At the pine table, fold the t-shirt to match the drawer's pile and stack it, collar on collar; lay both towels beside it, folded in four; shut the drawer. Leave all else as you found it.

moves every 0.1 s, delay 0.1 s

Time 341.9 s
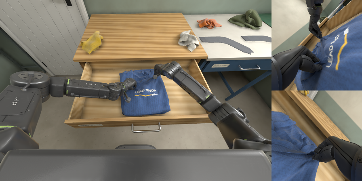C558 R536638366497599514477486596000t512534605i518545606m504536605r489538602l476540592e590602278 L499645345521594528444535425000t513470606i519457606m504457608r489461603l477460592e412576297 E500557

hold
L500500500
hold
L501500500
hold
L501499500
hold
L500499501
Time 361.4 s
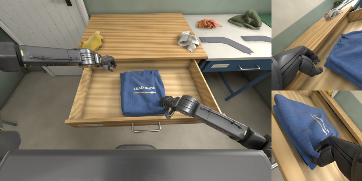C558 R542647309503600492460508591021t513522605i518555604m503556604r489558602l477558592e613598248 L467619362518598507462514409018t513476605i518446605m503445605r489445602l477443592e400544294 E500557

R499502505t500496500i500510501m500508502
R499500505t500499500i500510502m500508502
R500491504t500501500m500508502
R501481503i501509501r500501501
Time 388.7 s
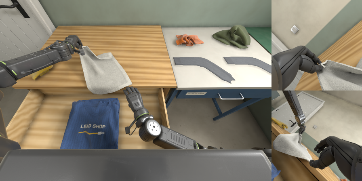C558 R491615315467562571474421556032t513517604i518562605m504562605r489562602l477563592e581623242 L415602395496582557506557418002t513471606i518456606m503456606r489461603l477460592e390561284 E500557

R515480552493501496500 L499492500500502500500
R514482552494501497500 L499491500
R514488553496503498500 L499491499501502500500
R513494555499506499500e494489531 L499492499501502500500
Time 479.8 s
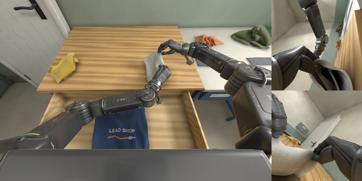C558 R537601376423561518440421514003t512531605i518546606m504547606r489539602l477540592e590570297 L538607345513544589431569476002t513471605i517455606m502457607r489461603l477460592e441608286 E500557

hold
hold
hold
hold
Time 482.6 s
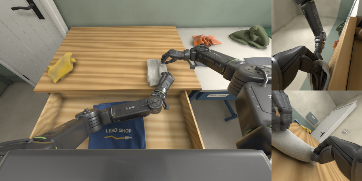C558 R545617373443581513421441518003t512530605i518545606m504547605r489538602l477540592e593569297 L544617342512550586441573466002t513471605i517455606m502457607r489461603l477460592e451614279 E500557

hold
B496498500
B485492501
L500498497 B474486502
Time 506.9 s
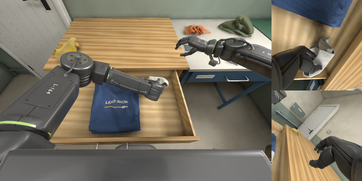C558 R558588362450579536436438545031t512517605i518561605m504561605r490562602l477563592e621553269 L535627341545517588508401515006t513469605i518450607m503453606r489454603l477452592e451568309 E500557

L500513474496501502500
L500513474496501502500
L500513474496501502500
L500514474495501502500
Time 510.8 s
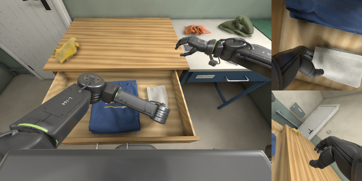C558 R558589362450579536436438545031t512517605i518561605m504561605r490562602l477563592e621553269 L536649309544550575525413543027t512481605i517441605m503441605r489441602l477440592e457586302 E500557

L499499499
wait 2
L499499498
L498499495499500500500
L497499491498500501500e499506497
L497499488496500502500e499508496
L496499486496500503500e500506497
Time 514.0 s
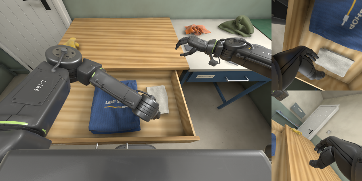C558 R558588362450579536436438545031t512517605i518561605m504561605r490562602l477563592e621553269 L524624303543549576504415553044t512489605i518432605m503432605r489432602l477431592e444562310 E500557

L485478513493489484500
L486478513493489484500
L486478513493489484500e460505489
L485478514493489484500e461509486
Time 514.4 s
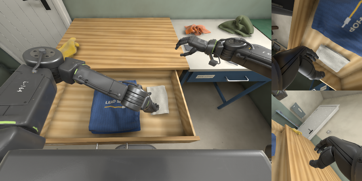C558 R558588362450579536436438545031t512517605i518561605m504561605r490562602l477563592e621553269 L519616308541548578480422559044t512489605i518432605m503432605r489432602l477431592e431562308 E500557

L485479513493489485500e463507486
L485480513493489485500
L486481512493489485500
L486483513492488484500
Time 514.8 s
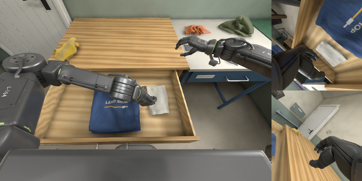C558 R558588362450579536436438545031t512517605i518561605m504561605r490562602l477563592e621553269 L514609313540548578459432562044t512489605i518432605m503432605r489432602l477431592e418564304 E500557

L485485513492488484500
L485488512491488485500
L485489511491489485500
L486491511490489485500
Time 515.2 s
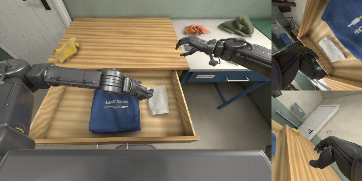C558 R558588362450579536436438545031t512517605i518561605m504561605r490562602l477563592e621553269 L510605317537549579440448561044t512489605i518432605m503432605r489432602l477431592e409565299 E500557

L486492511490489485500
L486491512490488485500
L485492512490488485500
L485491512491488485500
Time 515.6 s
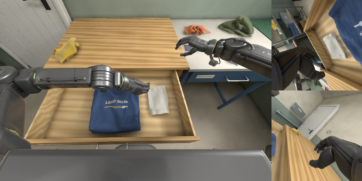C558 R558588362450579536436438545031t512517605i518561605m504561605r490562602l477563592e621553269 L505602321535552578425466557044t512489605i518432605m503432605r489432602l477431592e401567293 E500557

L486492511491489485500
L486492511490489485500
L486492511490489485500
L486492511490488485500
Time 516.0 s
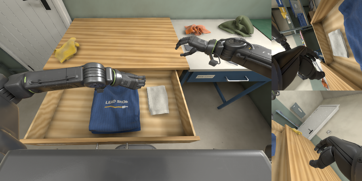C558 R558588362450579536436438545031t512517605i518561605m504561605r490562602l477563592e621553269 L501599325535555576414486549044t512489605i518432605m503432605r489432602l477431592e395569287 E500557

L486491512490488485500
L486492511490488485500
L485492511490488485500
L485492511491488485500
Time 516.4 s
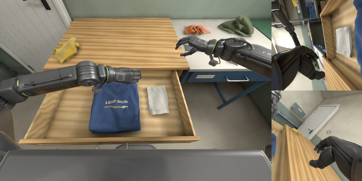C558 R558588362450579536436438545031t512517605i518561605m504561605r490562602l477563592e621553269 L496597329534558574407507537044t512489605i518432605m503432605r489432602l477431592e391571282 E500557

L486492511491489485500
L486492511491488486500
L486493511490488486500
L486494511490488487500
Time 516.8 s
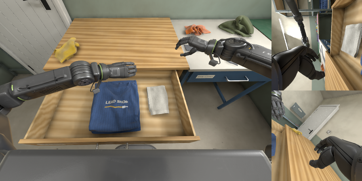C558 R558588362450579536436438545031t512517605i518561605m504561605r490562602l477563592e621553269 L492595333534561572406526523044t512489605i518432605m503432605r489432602l477431592e388573277 E500557

L487495511490488488500
L488496511490487489500
L488496511490487489500
L488497511490486489500
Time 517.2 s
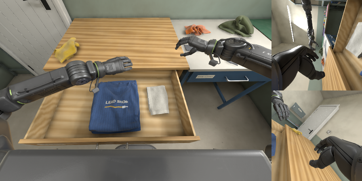C558 R558588362450579536436438545031t512517605i518561605m504561605r490562602l477563592e621553269 L487593337533565569409540506044t512489605i518432605m503432605r489432602l477431592e387576274 E500557

L488497511490486490500
L488497511490487490500
L487497511490487490500
L487498511490487490500
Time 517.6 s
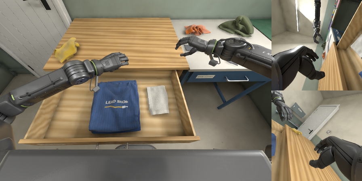C558 R558588362450579536436438545031t512517605i518561605m504561605r490562602l477563592e621553269 L484593341530569566414550487044t512489605i518432605m503432605r489432602l477431592e387581271 E500557

L487498510490486490500
L488498510490486491500
L488497511490486491500
L488497511490487490500
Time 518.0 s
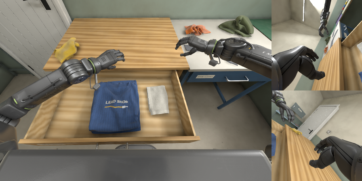C558 R558588362450579536436438545031t512517605i518561605m504561605r490562602l477563592e621553270 L479592345528574561424556468044t512489605i518432605m503432605r489432602l477431592e388585269 E500557

L488497511490487490500
L488497511491487490500
L487498511490486490500
L487498511490486490500
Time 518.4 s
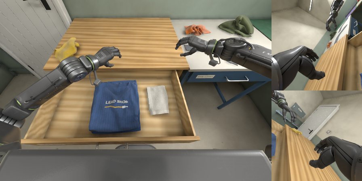C558 R558588362450579536436438545031t512517605i518561605m504561605r490562602l477563592e621553270 L476591348528577557437559450044t512489605i518432605m503432605r489432602l477431592e390588269 E500557

L487498511490487490500
L487497510490487491500
L488498510491488491500
L492498507493491494500
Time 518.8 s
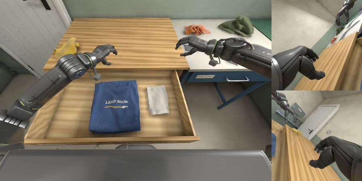C558 R558588362450579536436438545031t512517605i518561605m504561605r490562602l477563592e621553269 L471591352529581552452559435044t512489605i518432605m503432605r489432602l477431592e392591269 E500557

hold
hold
L499499499500499499500
hold
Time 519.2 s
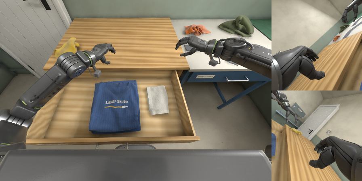C558 R558588362450579536436438545031t512517605i518561605m504561605r490562602l477563592e621553269 L470591354529582549459557429044t512489605i518432605m503432605r489432602l477431592e393593269 E500557

hold
hold
B501502500
B503509500
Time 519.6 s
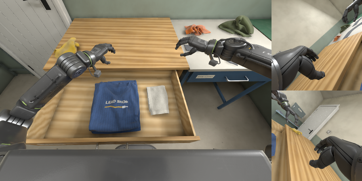C558 R558588362450579536436438545031t512517605i518561605m504561605r490562602l477563592e621553269 L470591354529582550459558429044t512489605i518432605m503432605r489432602l477431592e393593269 E500557

B505520500
L496500500500500500500 B507530500
B510539500
L497500499 B513547500
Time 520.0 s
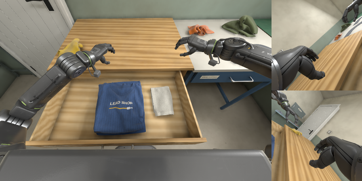C558 R557588362450579536436438545031t512517605i518561605m504561605r490562602l477563592e622553269 L469591354529582550459557429044t512489605i518432605m503432605r489432602l477431592e394593269 E500557

B514554500
B515559500
B517562500
B517564500
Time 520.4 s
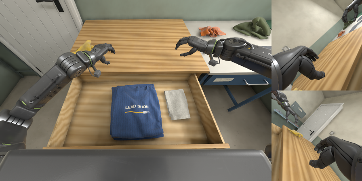C558 R558588362450579536436438545031t512517605i518561605m504561605r490562602l477563592e624553269 L470591354529582550459557429044t512489605i518432605m503432605r489432602l477431592e396593268 E500557

B517564500
B517563500
B516559500
B514555500
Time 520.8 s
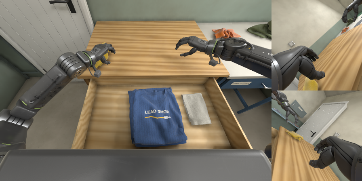C558 R558588362450579536436438545031t512517605i518561605m504561605r490562602l477563592e625553269 L470591354529582550459557429044t512489605i518432605m503432605r489432602l477431592e397593268 E500557

B513549500
B511541500
B508532500
B506522500
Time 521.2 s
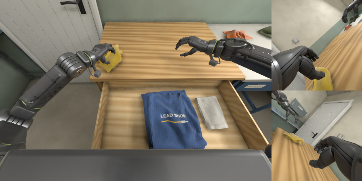C558 R558588362450579536435439545031t512517605i518561605m504561605r490562602l477563592e624553269 L470591353529582550459558429044t512489605i518432605m503432605r489432602l477431592e396593268 E500557

B503512500
hold
hold
hold
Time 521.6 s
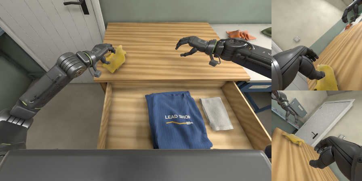C558 R558588362450579536436438545031t512517605i518561605m504561605r490562602l477563592e622553269 L470591353529582550459557429044t512489605i518432605m503432605r489432602l477431592e394593269 E500557

hold
hold
hold
hold
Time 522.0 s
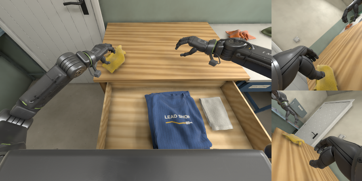C558 R558588362450579536436438545031t512517605i518561605m504561605r490562602l477563592e621553269 L470591354529582550459557429044t512489605i518432605m503432605r489432602l477431592e394593269 E500557

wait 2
B502507500
B506520500
B510534500
B512545500
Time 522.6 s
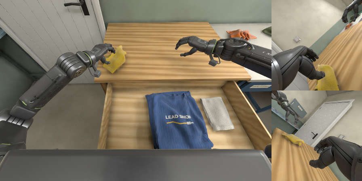C558 R557589362449578536436438545031t512517605i518561605m504561605r490562602l477563592e619553270 L469590354528582550459557429044t512489605i518432605m503432605r489432602l477431592e391593270 E500557

B514552500
B516555500
B516553500
B513547500
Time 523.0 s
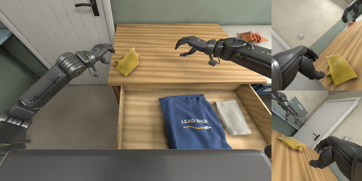C558 R558588362450579536436438545031t512517605i518561605m504561605r490562602l477563592e621553270 L470591354529582550459557429044t512489605i518432605m503432605r489432602l477431592e394593269 E500557

B510537500
B507524500
B503510500
hold
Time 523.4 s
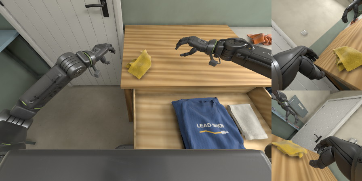C558 R559588361450579536435439545031t512517605i518561605m504561605r490562602l477563592e623553269 L470591353529582550459558429044t512489605i518432605m503432605r489432602l477431592e395593269 E500557

hold
hold
hold
hold
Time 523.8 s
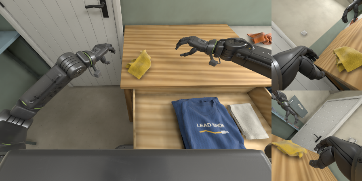C558 R558588362450579536436438545031t512517605i518561605m504561605r490562602l477563592e620553270 L470591354529582550459557429044t512489605i518432605m503432605r489432602l477431592e393593269 E500557

hold
hold
hold
hold
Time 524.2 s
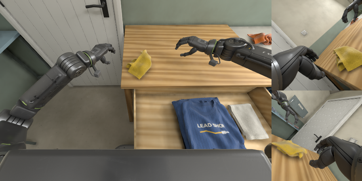C558 R558588362450579536436438545031t512517605i518561605m504561605r490562602l477563592e621553269 L470591354529582550459557429044t512489605i518432605m503432605r489432602l477431592e393593269 E500557

hold
L499506499503504497500
L499513499507508493500
L499518499509511491500
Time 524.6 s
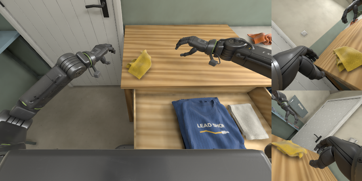C558 R558588362450579536436438545031t512517605i518561605m504561605r490562602l477563592e621553269 L470592354531581550458559431044t512489605i518432605m503432605r489432602l477431592e393593269 E500557

L498520498510513490500
L498521498510513490500
L498521499511513489500
L498521500511512489500
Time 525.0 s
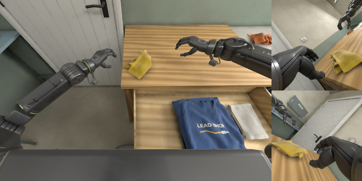C558 R558588362450579536436438545031t512517605i518561605m504561605r490562602l477563592e621553270 L471598354547571553456571444044t512489605i518432605m503432605r489432602l477431592e390592264 E500557

L498520500511512489500
L496520500510512489500
L496520499510512490500
L497520499510513490500
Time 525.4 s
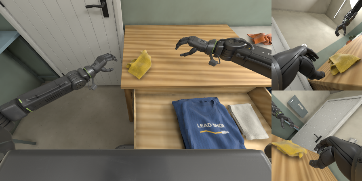C558 R558588362450579536436438545031t512517605i518561605m504561605r490562602l477563592e621553269 L470605354562557553460582460044t512489605i518432605m503432605r489432602l477431592e386584267 E500557

L499521498510513490500
L500521499510514490500
L500520499510513490500
L500514499507509493500
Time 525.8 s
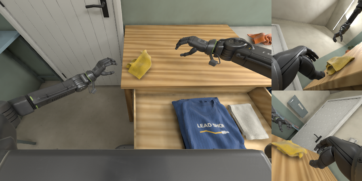C558 R558588362450579536436438545031t512517605i518561605m504561605r490562602l477563592e621553269 L470611354576543549465590475044t512489605i518432605m503432605r489432602l477431592e389583272 E500557

L500508498
L500503498501502499500
hold
hold
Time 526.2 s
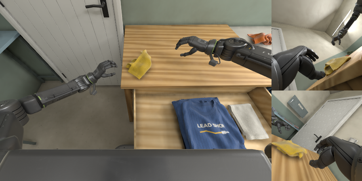C558 R558588362450579536436438545031t512517605i518561605m504561605r490562602l477563592e621553269 L470614354581537546468593482044t512489605i518432605m503432605r489432602l477431592e393586275 E500557

hold
hold
L506500505495496497500t500497500i500503500m500503500r500503500l500502500
L512500511490493495500i500501500m500501500r500505500l500504500
L516501516487490493500t501492499i500504500m500502500
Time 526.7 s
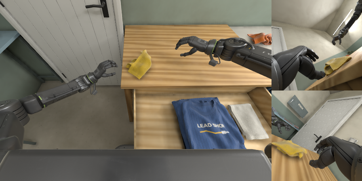C558 R558588362450579536436438545031t512517605i518561605m504561605r490562602l477563592e621553269 L471614355580537546469593478041t512488605i518434605m503434605r489433602l477432592e393586275 E500557

L517502518485489492500t501500500i500501500m501500500
L517503518485489492500t500496500i500503500m500502500
L518502518485489492500t500501500
L518502518484489492500t500497500m500501500
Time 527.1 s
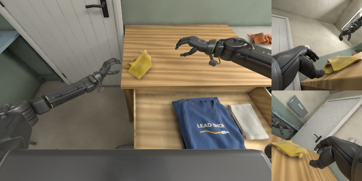C558 R558588362450579536436438545031t512517605i518561605m504561605r490562602l477563592e621553269 L477615361578539549481590460036t513484604i517436605m504435605r489437602l477435592e397591276 E500557

L518502518485489492500t500501500m500501500
L516501516489492494500
L514501513494495497500
L512500511
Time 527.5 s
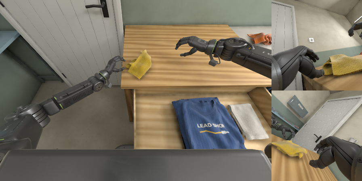C558 R558588362450579536436438545031t512517605i518561605m504561605r490562602l477563592e621553269 L483616367576540551493583445034t513484604i517437605m503436605r489437602l477435592e403597277 E500557

L512499511
L511499511
L512499511
L511499511
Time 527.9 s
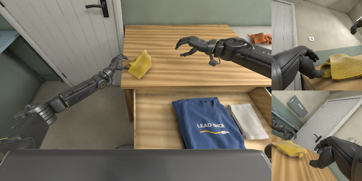C558 R558588362450579536436438545031t512517605i518561605m504561605r490562602l477563592e621553269 L487616371575541552494583444035t513484604i517437605m503436605r489437602l477435592e408599279 E500557

L511499511
hold
hold
L501499500
